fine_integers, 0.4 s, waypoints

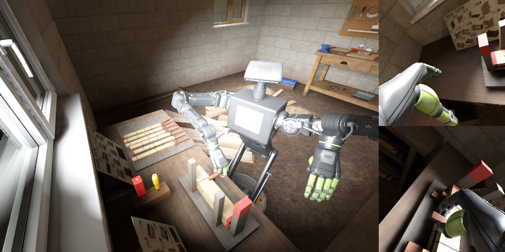R 429 50 181, -1 0 -100, 30 95 0, 11, tips 15 34 124, 24 59 126, 6 60 125, -10 43 56, -22 42 51. L 386 383 360, -1 0 -100, -97 -26 0, 96, tips 15 12 123, 21 -106 124, 4 -106 125, -13 -107 122, -28 -104 102. Base. Camera 940 350 896, -57 -57 -59, -69 72 -3
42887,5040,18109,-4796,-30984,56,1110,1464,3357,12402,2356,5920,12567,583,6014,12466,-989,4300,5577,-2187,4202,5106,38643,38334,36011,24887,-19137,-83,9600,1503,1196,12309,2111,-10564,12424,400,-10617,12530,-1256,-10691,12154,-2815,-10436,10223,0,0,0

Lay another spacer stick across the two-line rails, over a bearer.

45782,18040,17468,-4264,-31129,7,0,1673,4780,11960,2181,5021,12256,634,5340,12181,-1000,4326,5560,-2152,4201,5104,38611,38343,36040,24883,-19137,-73,9600,1500,1196,12309,2112,-10563,12425,400,-10617,12531,-1257,-10692,12153,-2816,-10435,10223,-2,1,2
